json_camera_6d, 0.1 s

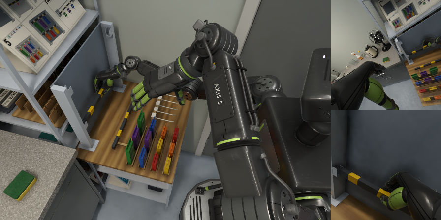R -318 -92 1114, -36 77 52, -93 -31 -18, 9, tips 16 35 124, 21 59 125, 4 57 125, -12 55 121, -27 54 110. L -15 -25 591, -4 59 80, 100 3 2, 96, tips 15 12 123, 21 -106 124, 4 -106 125, -13 -107 122, -28 -104 102. Base. Camera 1044, 4 -59 -80
{"right": {"position": [-0.318, -0.092, 1.114], "rotation": [-0.029, 0.552, -0.833, -0.933, -0.315, -0.176], "gripper": 0.009, "thumb": [0.016, 0.035, 0.124], "index": [0.021, 0.059, 0.125], "middle": [0.004, 0.057, 0.125], "ring": [-0.012, 0.055, 0.121], "little": [-0.027, 0.054, 0.110]}, "left": {"position": [-0.015, -0.025, 0.591], "rotation": [0.016, -0.804, 0.595, 0.999, 0.034, 0.020], "gripper": 0.096, "thumb": [0.015, 0.012, 0.123], "index": [0.021, -0.106, 0.124], "middle": [0.004, -0.106, 0.125], "ring": [-0.013, -0.107, 0.122], "little": [-0.028, -0.104, 0.102]}, "base": [0.000, 0.000, 0.000]}

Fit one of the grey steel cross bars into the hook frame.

{"right": {"position": [-0.317, -0.088, 1.117], "rotation": [-0.030, 0.552, -0.833, -0.935, -0.310, -0.172], "gripper": 0.000, "thumb": [0.015, 0.036, 0.123], "index": [0.021, 0.058, 0.125], "middle": [0.004, 0.056, 0.124], "ring": [-0.012, 0.055, 0.121], "little": [-0.027, 0.055, 0.109]}, "left": {"position": [-0.016, -0.025, 0.591], "rotation": [0.016, -0.803, 0.595, 0.999, 0.034, 0.019], "gripper": 0.096, "thumb": [0.015, 0.012, 0.123], "index": [0.021, -0.106, 0.124], "middle": [0.004, -0.106, 0.125], "ring": [-0.013, -0.107, 0.122], "little": [-0.028, -0.104, 0.102]}, "base": [0.000, 0.000, 0.000]}
